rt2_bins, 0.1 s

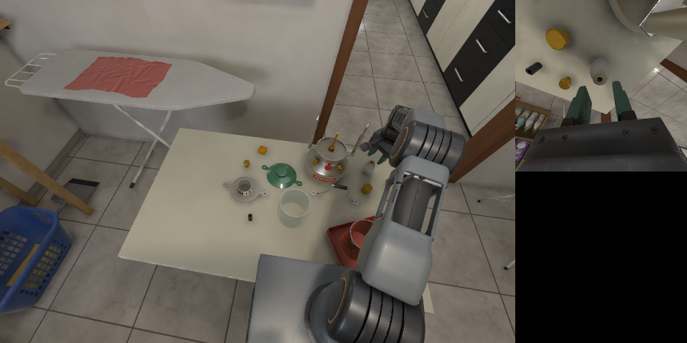R 625 -186 104, 0 1 -100, 76 65 0, 36. Base. Camera 11 177 812, 56 8 -83, 15 -99 0

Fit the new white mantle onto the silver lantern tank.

0 125 130 122 128 128 128 156 128 128 128
